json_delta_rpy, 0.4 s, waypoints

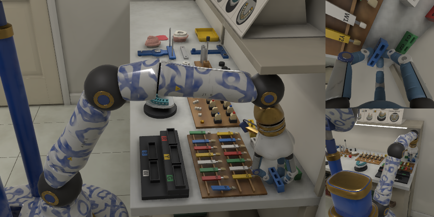R 607 -72 24, 29 1 -96, 96 2 30, 15, tips 0 -23 147, 10 6 147, -10 6 147. Base. Camera 285 -687 596, 5 85 -52, 100 -6 0

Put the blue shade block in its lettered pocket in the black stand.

{"arm": {"position": {"x": -0.8, "y": 0.1, "z": 6.7}, "rotation": {"roll": 0.2, "pitch": -4.1, "yaw": 0.0}, "grip": 0.00, "thumb": {"thumb_x": 0.0, "thumb_y": 11.1, "thumb_z": -4.1}, "index": {"index_x": -11.7, "index_y": -7.4, "index_z": -8.0}, "middle": {"middle_x": 12.1, "middle_y": -7.3, "middle_z": -8.0}}, "base": {"forward": 0.1, "left": 0.0, "turn_left": 0.0}}
